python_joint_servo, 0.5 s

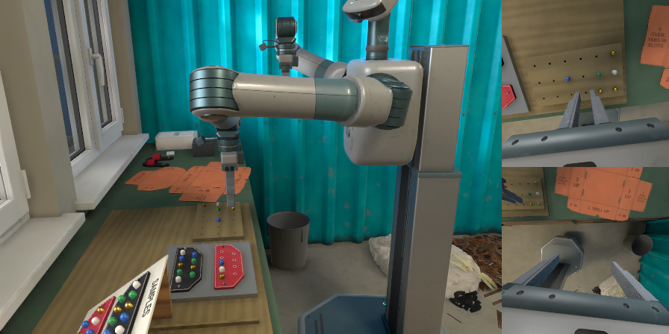R joints 111 57 -67 142 -50 104 -88, 324 -262 336, 0 0 -100, 0 -100 0, 128. L joints 100 28 -112 120 89 -71 101, 491 96 71, 0 1 -100, 17 -98 -1, 24. Torso joints 635. Base. Camera 300 1240 537, 10 -95 -29, -99 -10 -3
right.servo_j([1.931, 0.997, -1.171, 2.474, -0.880, 1.820, -1.535])
right.gripper.move(0.128)
left.servo_j([1.738, 0.487, -1.955, 2.098, 1.545, -1.239, 1.762])
left.gripper.move(0.024)
torso.move(0.635)
base.move(0.000, 0.000, 0.000)

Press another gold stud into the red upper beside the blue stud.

right.servo_j([1.933, 0.997, -1.170, 2.472, -0.877, 1.820, -1.535])
left.servo_j([1.678, 0.380, -1.960, 2.027, 1.502, -1.213, 1.815])
torso.move(0.634)
